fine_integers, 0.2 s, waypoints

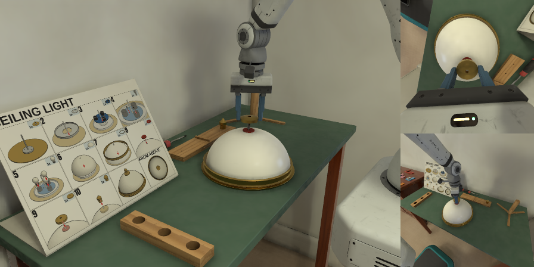R 528 -93 162, 1 0 -100, 82 57 1, 51. Base. Camera -10 744 497, 61 -70 -37, -76 -65 -1
52792,-9293,16232,14534,27751,49,5077,0,0,0

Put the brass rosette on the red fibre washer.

52482,-8917,15208,14545,27773,87,4494,1,0,0
